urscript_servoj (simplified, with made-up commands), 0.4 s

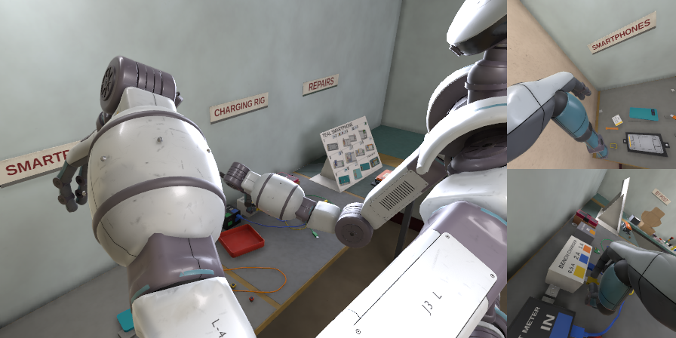R joints 36 -1 -1 78 -42 -114 99, 677 -320 40, 1 -6 -100, -36 -93 5, 3, tips 23 42 132, 27 73 135, 9 55 78. L joints 68 70 -36 117 63 -91 45, 619 415 488, 0 0 -100, -99 -17 0, 119, tips 22 14 152, 30 -130 154, 6 -130 154. Torso joints 557. Base. Camera 137 771 825, 41 -80 -44, -89 -46 0
right: servoj([0.6317, -0.0227, -0.0134, 1.3599, -0.7348, -1.9875, 1.7196])
right: rq_move(250)
right: set_thumb([0.023, 0.042, 0.132])
right: set_index([0.027, 0.073, 0.135])
right: set_middle([0.009, 0.055, 0.078])
left: servoj([1.1823, 1.2215, -0.6255, 2.0344, 1.1055, -1.5864, 0.7820])
left: rq_move(0)
left: set_thumb([0.022, 0.014, 0.152])
left: set_index([0.030, -0.130, 0.154])
left: set_middle([0.006, -0.130, 0.154])
set_torso([0.557])
set_base([0.000, 0.000, 0.0000])

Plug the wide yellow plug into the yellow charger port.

right: servoj([0.6484, -0.0191, -0.0066, 1.3303, -0.7260, -1.9722, 1.7180])
right: rq_move(255)
right: set_thumb([0.025, 0.051, 0.128])
right: set_index([0.028, 0.064, 0.131])
left: servoj([1.1860, 1.2141, -0.6287, 2.0295, 1.1011, -1.5905, 0.7806])
set_base([0.000, 0.000, 0.0001])
